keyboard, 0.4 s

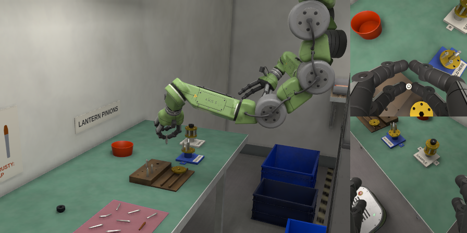R 366 390 1720, -68 68 -29, -46 -8 88, 126, tips 18 -74 147, 18 74 147, -18 74 147, -18 -74 147. L -26 458 1404, -17 77 61, 96 0 27, 0, tips 18 8 145, 18 -8 145, -18 -10 146, -18 11 146. Base. Camera 1407, 1 27 96, 100 -2 0

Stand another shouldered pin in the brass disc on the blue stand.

L> d47 w78 e3
